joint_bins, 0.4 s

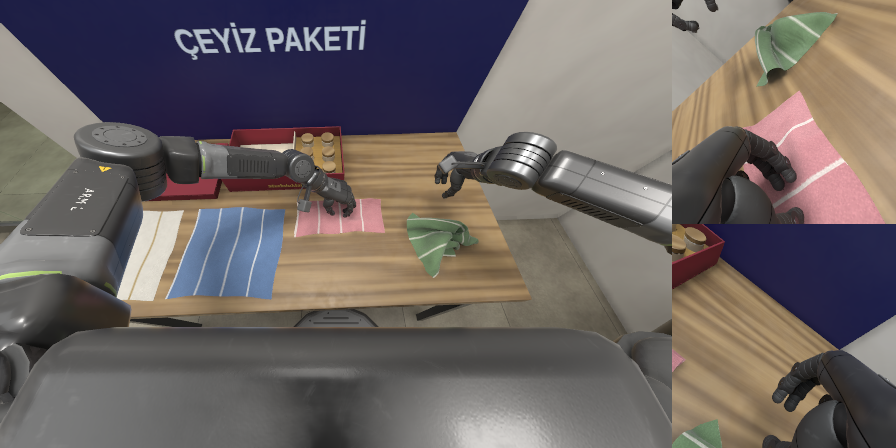R joints 65 71 -76 124 46 -65 61, 434 -282 152, 0 0 -100, 100 0 0, 31, tips 15 24 124, 24 70 125, 6 70 125, -10 40 66, -21 39 59. L joints 80 22 -113 82 111 -30 -43, 442 -10 16, 0 0 -100, -4 100 0, 24, tips 15 -28 124, 24 -66 126, 6 -66 125, -10 -40 66, -22 -39 59. Torso joints 340. Base. Head 0 60. Camera 64 -2 614, 49 0 -87, 0 -100 0

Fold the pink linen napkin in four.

128 128 128 128 128 128 128 81 128 128 128 128 128 128 128 128 128 128 128 128 128 128 128 128 128 128 128 128 128 128 34 128 124 128 128 133 128 128 133 128 128 128 128 128 128 128 128 128 128 128 128 128
